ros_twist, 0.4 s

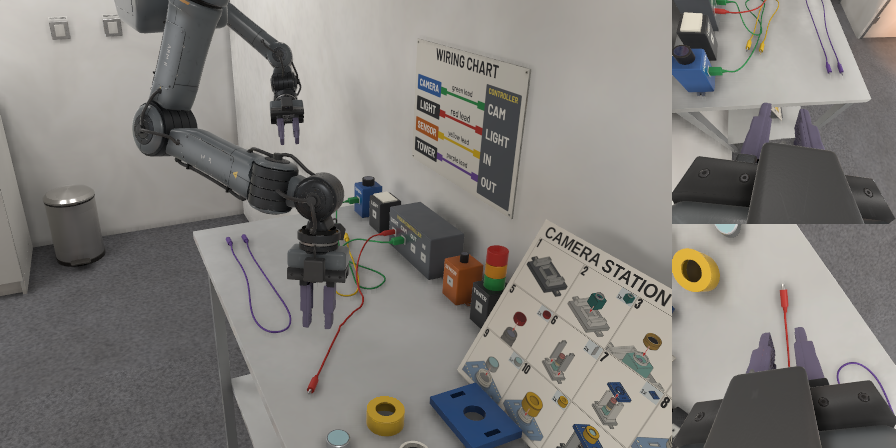R 76 -544 111, -11 -18 -98, -82 57 -1, 26. L 335 216 183, -25 -78 -57, -95 31 0, 30. Base. Camera -268 -1335 685, 39 82 -42, 90 -44 -1

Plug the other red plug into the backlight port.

right_twist: {linear: {x: -0.045, y: -0.046, z: -0.094}, angular: {x: 0.00, y: 0.02, z: -0.16}}
right_gripper: {position: 0.026}
left_twist: {linear: {x: 0.000, y: 0.000, z: 0.000}, angular: {x: 0.00, y: 0.00, z: 0.00}}
left_gripper: {position: 0.030}
cmd_vel: {linear: {x: 0.000, y: 0.000}, angular: {z: 0.000}}
